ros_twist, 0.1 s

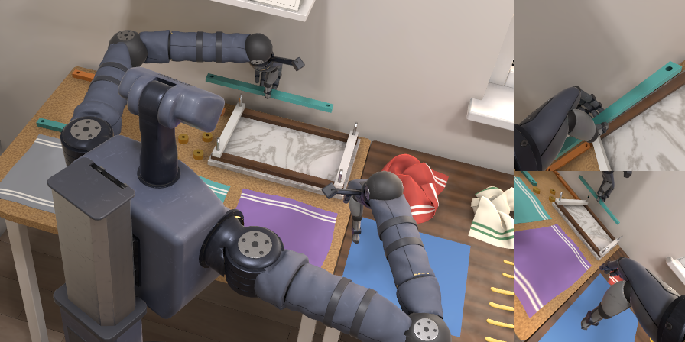R 405 -245 932, 0 0 -100, 74 67 0, 96, tips 15 -12 123, 21 106 124, 4 106 125, -13 107 122, -28 104 102. L 660 192 908, 0 0 -100, -94 -34 1, 16, tips 15 -32 124, 21 -63 125, 4 -63 125, -13 -62 121, -27 -61 110. Base. Camera -675 -733 2144, 59 42 -69, 63 -77 8

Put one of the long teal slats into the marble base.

right_twist: {linear: {x: 0.000, y: 0.000, z: 0.000}, angular: {x: 0.00, y: 0.00, z: 0.00}}
right_gripper: {position: 0.096}
right_thumb: {thumb_x: 0.000, thumb_y: 0.000, thumb_z: 0.000}
right_index: {index_x: 0.000, index_y: 0.000, index_z: 0.000}
right_middle: {middle_x: 0.000, middle_y: 0.000, middle_z: 0.000}
right_ring: {ring_x: 0.000, ring_y: 0.000, ring_z: 0.000}
right_little: {little_x: 0.000, little_y: 0.000, little_z: 0.000}
left_twist: {linear: {x: 0.083, y: -0.148, z: -0.023}, angular: {x: 0.00, y: 0.00, z: 0.00}}
left_gripper: {position: 0.001}
left_thumb: {thumb_x: 0.000, thumb_y: 0.000, thumb_z: 0.000}
left_index: {index_x: 0.000, index_y: 0.000, index_z: 0.000}
left_middle: {middle_x: 0.000, middle_y: 0.000, middle_z: 0.000}
left_ring: {ring_x: 0.000, ring_y: 0.000, ring_z: 0.000}
left_little: {little_x: 0.000, little_y: 0.000, little_z: 0.000}
cmd_vel: {linear: {x: 0.000, y: 0.000}, angular: {z: 0.00}}
